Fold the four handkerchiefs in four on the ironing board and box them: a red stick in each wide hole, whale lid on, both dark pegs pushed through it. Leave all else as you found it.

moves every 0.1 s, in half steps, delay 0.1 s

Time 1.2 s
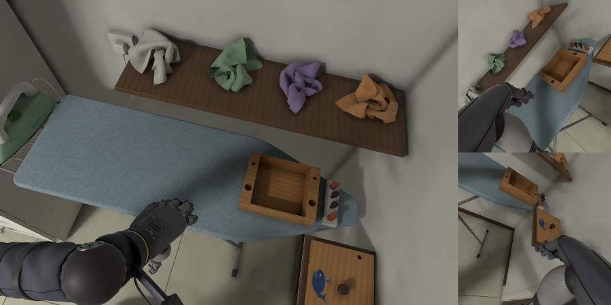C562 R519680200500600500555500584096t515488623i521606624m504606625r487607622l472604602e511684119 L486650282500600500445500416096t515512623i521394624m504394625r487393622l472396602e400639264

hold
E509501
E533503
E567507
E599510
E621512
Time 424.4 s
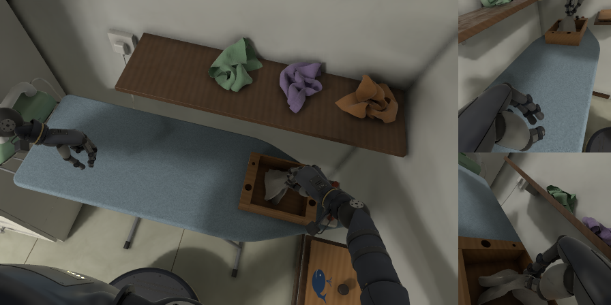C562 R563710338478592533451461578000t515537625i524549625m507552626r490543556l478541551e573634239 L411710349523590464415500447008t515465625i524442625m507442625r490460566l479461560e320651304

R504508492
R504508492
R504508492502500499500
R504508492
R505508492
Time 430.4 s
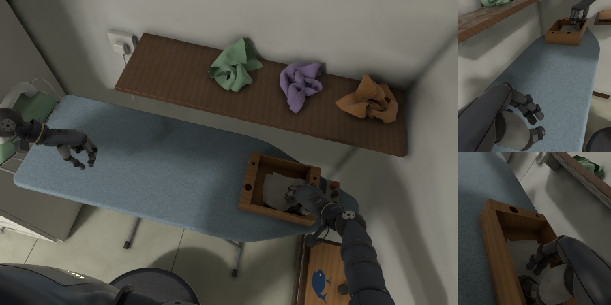C562 R568727328489598518447479582015t515532624i524562625m506562625r490540566l479539560e571643237 L411710349523590464415500447008t515465625i524442625m507442625r490460566l479461560e320651304

R504484499
R503474497
R501468497
R501466497498500501500
R499464498498502501500
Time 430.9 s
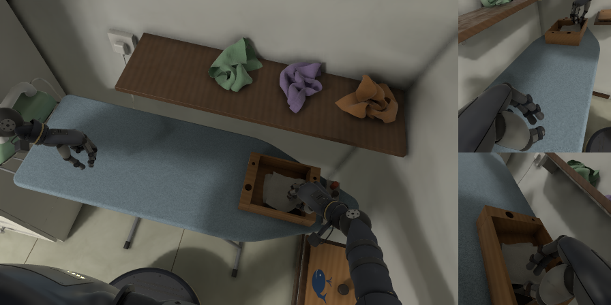C562 R569720328489598518447479583015t515532624i524562625m506562625r490540566l479539560e572638235 L411710349522590464415500447008t515465625i524442625m507442625r490460566l479461560e320651304

R497462497497506499500
R492462496495510498500
R488462496495512498500
R486464497495512498500
R482466496495512498500
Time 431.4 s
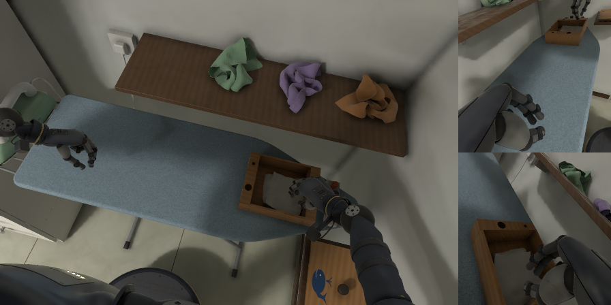C562 R566710326492599514455484588015t515532624i524562625m506562625r490540566l479539560e574629231 L411710349523590464415500447008t515465625i524442625m507442625r490460566l479461560e320651304

R479468495496512500500
R476470494496512500500
R475470496495512498500
R473474495495510498500
R471476496496510500500
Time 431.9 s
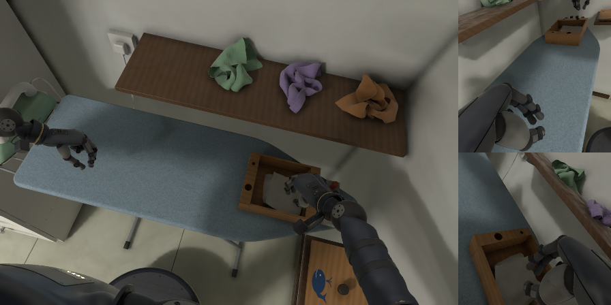C562 R560701325496599511464489593015t515532624i524562625m506562625r490540566l479539560e574621228 L411710349522590464415500447008t515465625i524442625m507442625r490460566l479461560e320651304

R474480495496510500500
R477484496497508499500
R482488498497506499500
R489490498
hold
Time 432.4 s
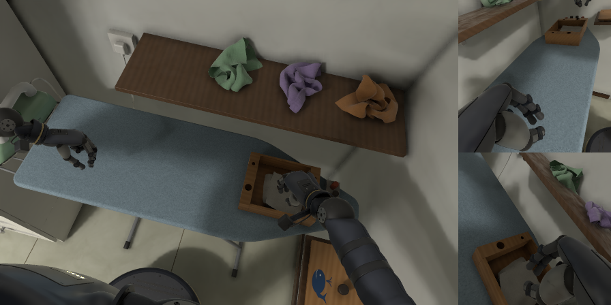C562 R555697324497600508470492595015t515532624i524562625m506562625r490540566l479539560e574618226 L411710349523590464415500447008t515465625i524442625m507442625r490460566l479461560e320651304

R498498501
R498500501
hold
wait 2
R497486503503500501500t500495500i500505500m500505500
R495468508505498502500
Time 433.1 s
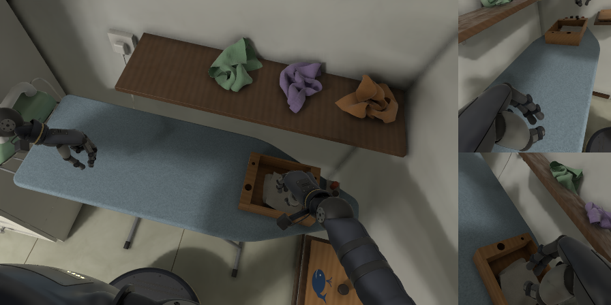C562 R554696324497600509470491595017t515531624i524563625m506562625r490540566l479539560e574618226 L411710349522590464415500447008t515465625i524442625m507442625r490460566l479461560e320651304

R493452515508494504500
R492444518510494503500
R490438525512494504500
R488434530512492504500
R487436535513490506500
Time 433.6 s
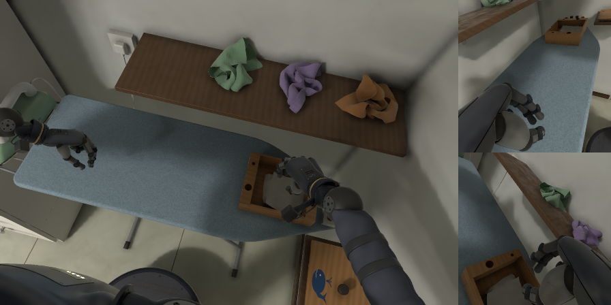C562 R551681330493598518465481592025t515527624i524567625m506566625r490540566l479539560e574615225 L411710349523590464415500447008t515465625i524442625m507442625r490460566l479461560e320651304

R487438539513490506500
R484444544513492506500
R484448549515492507500
R484454553515490507500
R485458557514488508500
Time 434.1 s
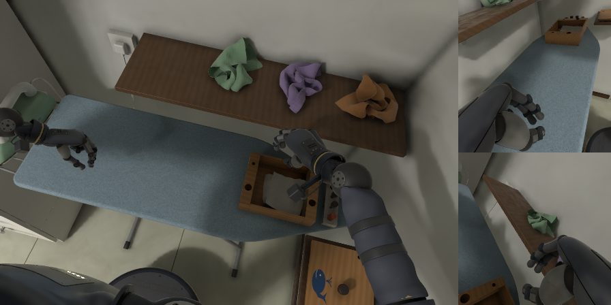C562 R547665343485594530459467585025t515527624i524567625m506566625r490540566l479539560e575622231 L411710349523590464415500447008t515465625i524442625m507442625r490460566l479461560e320651304

R484462561514488508500
R486466565514490508500
R487472567514490508500
R487472567514490508500e490536564
R485476568514490508500e487530567
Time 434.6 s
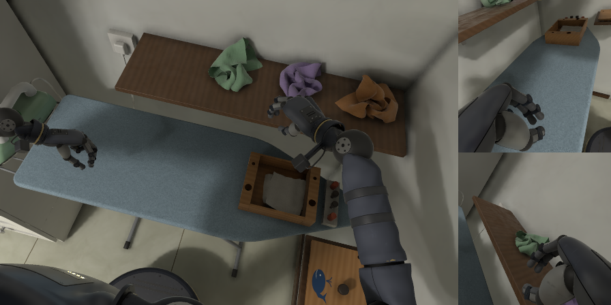C562 R543656361474589539453454575025t515527624i524567625m506566625r490540566l479539560e573634248 L411710349522590464415500447008t515465625i524442625m507442625r490460566l479461560e320651304

R485480570514490508500
R485488570514490508500
R484494570514492508500
R484498572511492507500
R484506572508494505500
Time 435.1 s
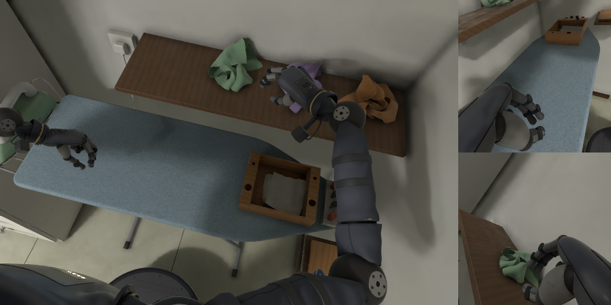C562 R538653381464581546450442564025t515527624i524567625m506566625r490540566l479539560e566643268 L411710349522590464415500447008t515465625i524442625m507442625r490460566l479461560e320651304

R482510573506496504500
R482516571506496504500
R483522568506494504500
R484526566506494504500
R486524559506496504500
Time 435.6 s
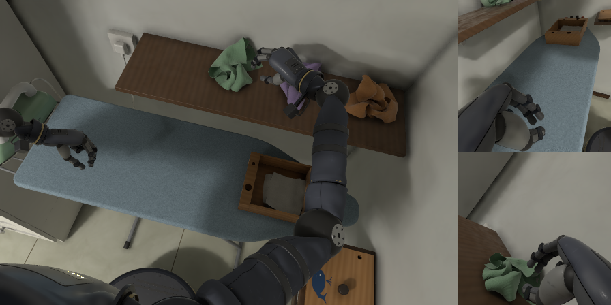C562 R533658401458577548450436558025t515527624i524567625m506566625r490540566l479539560e552646289 L411710349522590464415500447008t515465625i524442625m507442625r490460566l479461560e320651304

R490524548505498502500
R494520534504498500500
R494514524503500501500
R498506511
R501502502500500500500
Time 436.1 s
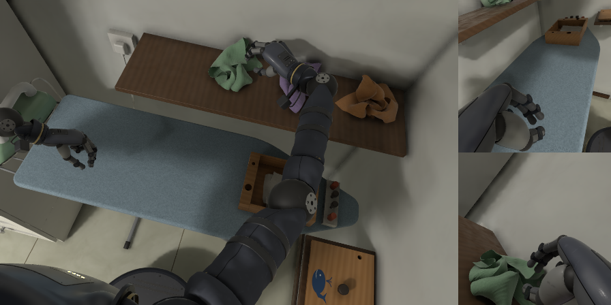C562 R531662410455574549450433555025t515527624i524567625m506566625r490540566l479539560e542643300 L411710349523590464415500447008t515465625i524442625m507442625r490460566l479461560e320651304

hold
hold
hold
R499502503
R498504505503498501500
R496506506503498503500
